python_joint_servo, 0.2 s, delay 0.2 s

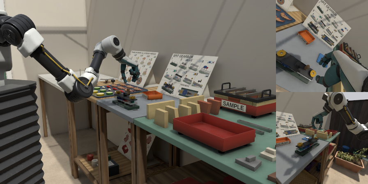R joints 26 28 105 6 -98 34, 509 -423 160, 2 -2 -100, 81 -59 2, 34, tips 15 22 125, 24 72 126, 6 72 125, -10 40 66, -21 39 60. Torso joints 377. Base. Camera -785 -1014 386, 90 38 -20, 38 -92 -1
arm.servo_j([0.458, 0.480, 1.837, 0.101, -1.714, 0.587])
arm.gripper.move(0.034)
arm.move_thumb(0.015, 0.022, 0.125)
arm.move_index(0.024, 0.072, 0.126)
arm.move_middle(0.006, 0.072, 0.125)
arm.move_ring(-0.010, 0.040, 0.066)
arm.move_little(-0.021, 0.039, 0.060)
torso.move(0.377)
base.move(0.000, 0.000, 0.000)

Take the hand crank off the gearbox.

arm.servo_j([0.477, 0.451, 1.829, 0.103, -1.729, 0.565])
arm.move_middle(0.006, 0.071, 0.126)
